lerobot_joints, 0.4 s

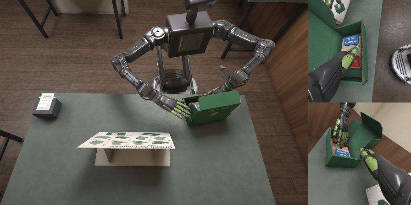R joints 80 62 -70 93 115 -52 -33, 540 -216 876, 18 29 -94, 52 78 34, 29, tips 55 104 75, 27 143 97, 4 151 105, -17 145 98, -40 123 85. L joints 102 33 -96 90 109 -71 -3, 472 78 837, -25 19 -95, -44 85 29, 24, tips 56 -104 75, 26 -141 100, -2 -146 110, -16 -140 103, -40 -123 85. Torso joints 228. Base. Camera 924 -408 1763, -45 9 -89, 18 98 1
{"right_j1.pos": 80.4, "right_j2.pos": 61.7, "right_j3.pos": -69.7, "right_j4.pos": 93.3, "right_j5.pos": 114.9, "right_j6.pos": -51.9, "right_j7.pos": -33.4, "right_grip.pos": 30, "right_thumb_x.pos": 55.3, "right_thumb_y.pos": 103.6, "right_thumb_z.pos": 74.8, "right_index_x.pos": 27.5, "right_index_y.pos": 143.4, "right_index_z.pos": 96.6, "right_middle_x.pos": 4.2, "right_middle_y.pos": 150.8, "right_middle_z.pos": 105.5, "right_ring_x.pos": -17.1, "right_ring_y.pos": 144.6, "right_ring_z.pos": 97.8, "right_little_x.pos": -39.9, "right_little_y.pos": 123.1, "right_little_z.pos": 84.8, "left_j1.pos": 102.2, "left_j2.pos": 32.7, "left_j3.pos": -95.6, "left_j4.pos": 90.3, "left_j5.pos": 108.7, "left_j6.pos": -71.4, "left_j7.pos": -3.3, "left_grip.pos": 26, "left_thumb_x.pos": 55.6, "left_thumb_y.pos": -103.7, "left_thumb_z.pos": 74.8, "left_index_x.pos": 26.1, "left_index_y.pos": -140.7, "left_index_z.pos": 100.5, "left_middle_x.pos": -1.6, "left_middle_y.pos": -145.7, "left_middle_z.pos": 109.6, "left_ring_x.pos": -16.5, "left_ring_y.pos": -139.9, "left_ring_z.pos": 102.5, "left_little_x.pos": -39.7, "left_little_y.pos": -122.5, "left_little_z.pos": 84.8, "t1.pos": 227.9, "forward.pos": 0.0, "left.pos": 0.0, "turn_left.pos": 0.0}

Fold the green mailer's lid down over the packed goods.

{"right_j1.pos": 85.3, "right_j2.pos": 52.3, "right_j3.pos": -67.8, "right_j4.pos": 65.5, "right_j5.pos": 125.3, "right_j6.pos": -70.2, "right_j7.pos": -51.7, "right_grip.pos": 30, "right_thumb_x.pos": 55.0, "right_thumb_y.pos": 104.1, "right_thumb_z.pos": 75.0, "right_index_x.pos": 26.3, "right_index_y.pos": 143.4, "right_index_z.pos": 96.7, "right_middle_x.pos": 4.6, "right_middle_y.pos": 153.4, "right_middle_z.pos": 101.9, "right_ring_x.pos": -16.7, "right_ring_y.pos": 144.5, "right_ring_z.pos": 98.2, "right_little_x.pos": -39.9, "right_little_y.pos": 123.2, "right_little_z.pos": 84.6, "left_j1.pos": 106.2, "left_j2.pos": 46.9, "left_j3.pos": -91.1, "left_j4.pos": 97.5, "left_j5.pos": 113.3, "left_j6.pos": -74.3, "left_j7.pos": -10.0, "left_grip.pos": 28, "left_thumb_x.pos": 55.7, "left_thumb_y.pos": -104.0, "left_thumb_z.pos": 75.0, "left_index_x.pos": 26.5, "left_index_y.pos": -143.7, "left_index_z.pos": 96.2, "left_middle_x.pos": 4.0, "left_middle_y.pos": -152.1, "left_middle_z.pos": 103.6, "left_ring_x.pos": -17.6, "left_ring_y.pos": -144.4, "left_ring_z.pos": 98.0, "left_little_x.pos": -39.7, "left_little_y.pos": -122.9, "left_little_z.pos": 85.4, "t1.pos": 227.6, "forward.pos": 0.0, "left.pos": -0.1, "turn_left.pos": 0.0}
